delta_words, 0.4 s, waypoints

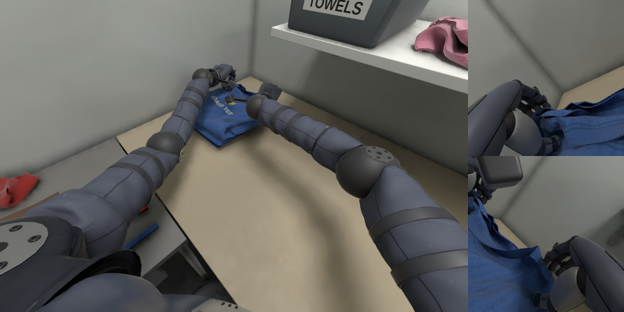R 126 402 638, 20 83 53, 29 -56 77, 42, tips 15 18 124, 21 76 125, 4 75 125, -13 72 122, -27 78 109. L -16 402 794, 23 82 52, -34 57 -75, 43, tips 15 -18 124, 21 -76 125, 4 -75 125, -12 -74 121, -28 -76 109. Base. Head 20 49. Camera 488, 0 75 66, 100 0 0

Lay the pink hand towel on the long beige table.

R right 25 up 5 away 23 tipaway 3 ccw 2 tipright 1 close 2t501501500i500499500m500500500r500503500l500499500 L right 24 up 5 away 21 tipaway 3 ccw 5 tipright 1 close 2t500499500i500501500m500500500r500500500l500498500 B500500500 E499500
